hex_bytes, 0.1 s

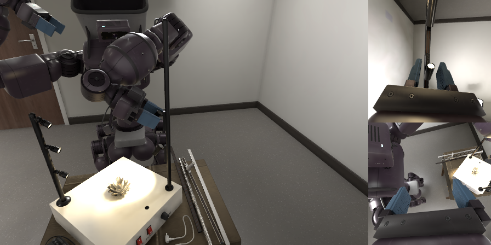R -471 62 859, 77 63 13, 18 -2 -98, 94. L -82 265 537, 85 53 -1, 8 -11 99, 35. Camera 599, 0 46 89, 100 0 0

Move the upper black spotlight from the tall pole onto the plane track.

800800800800800800000800800800800800800A85
